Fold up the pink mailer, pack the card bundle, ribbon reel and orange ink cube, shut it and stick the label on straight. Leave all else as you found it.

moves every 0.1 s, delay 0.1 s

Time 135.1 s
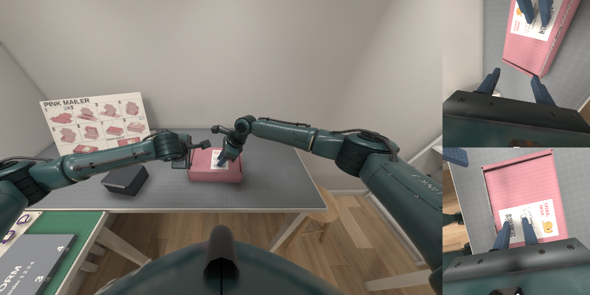C542 R495620360458590505505496600026e574556310 L461600359503580561496561421074e391560296 E500542

R501501500500500500508 L471485515490500501500
R505484500 L481491510494500500500
R511465500499500499524
R523460499500500500500e522478497 L500499500
R534472497500500500522e531482491
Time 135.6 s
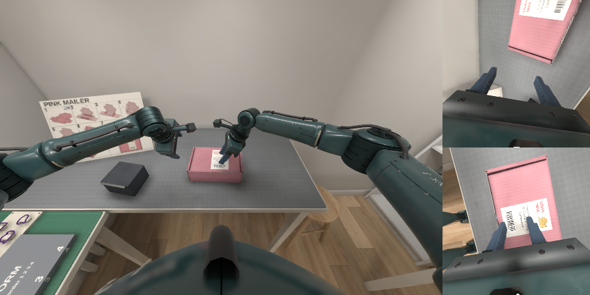C542 R499609360458591505505496600050e579551309 L453596363503585553496553415080e388556295 E500542

R542482497
R544487498500500500522
R545488498
R542490497
R527494498
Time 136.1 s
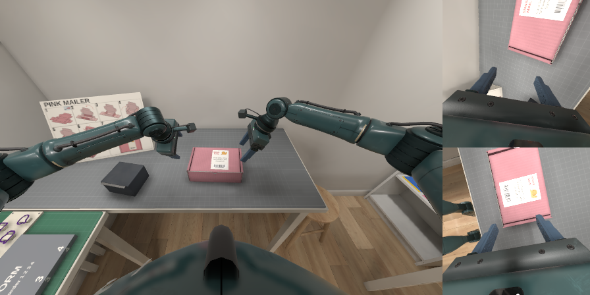C542 R522601359458591506505496600080e596547301 L453596363503585553496553415080e388556295 E500542

hold
R500500500
hold
hold
hold
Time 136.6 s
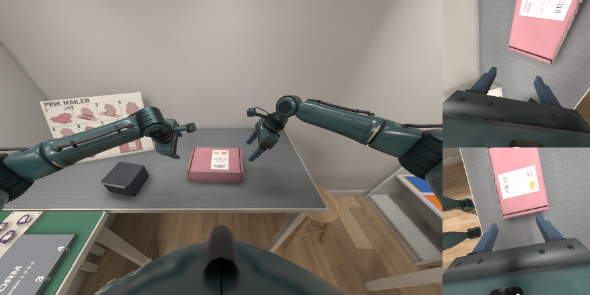C542 R524601358458591506505496600080e597547300 L453596363503585553496553415080e388556295 E500542

hold
hold
hold
hold
hold
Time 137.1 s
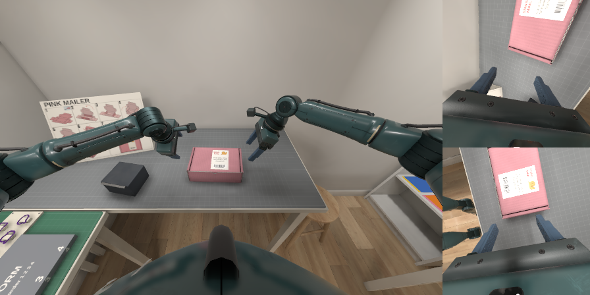C542 R524601358458591506505496600080e597547300 L453596363503585553496553415080e388556295 E500542

done
